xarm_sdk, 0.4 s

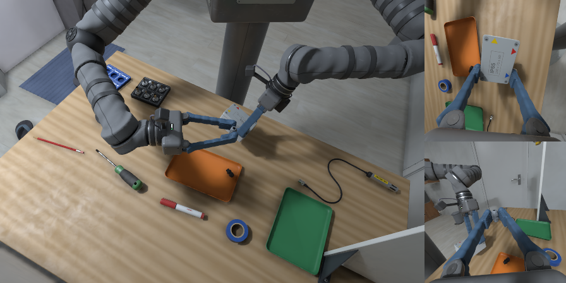R 479 -165 1011, 9 100 2, 100 -8 -1, 16. L 377 -68 874, 5 -33 -94, -69 67 -27, 69. Camera 791 -312 1517, -49 16 -86, 16 98 10
right.set_servo_cartesian([479.4, -165.2, 1010.8, -27.7, -88.9, -67.1])
right.set_gripper_position(109)
left.set_servo_cartesian([376.8, -67.8, 874.0, -163.8, -11.4, -137.6])
left.set_gripper_position(471)

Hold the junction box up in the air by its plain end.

right.set_servo_cartesian([480.0, -157.7, 1010.8, -28.2, -88.9, -66.6])
right.set_gripper_position(89)
left.set_servo_cartesian([412.6, -46.8, 876.1, -149.5, -35.4, -126.1])
left.set_gripper_position(404)
